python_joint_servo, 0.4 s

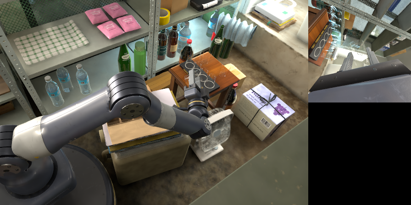R joints 27 71 60 105 82 -79, 720 -91 616, 67 74 9, -49 35 80, 43. Torso joints 132. Base. Camera 149 -454 1298, 42 43 -80, 75 -65 5
arm.servo_j([0.463, 1.231, 1.043, 1.824, 1.425, -1.376])
arm.gripper.move(0.043)
torso.move(0.132)
base.move(0.000, 0.000, 0.000)

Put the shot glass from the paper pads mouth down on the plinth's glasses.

arm.servo_j([0.387, 1.204, 1.110, 2.021, 1.230, -0.723])
arm.gripper.move(0.039)
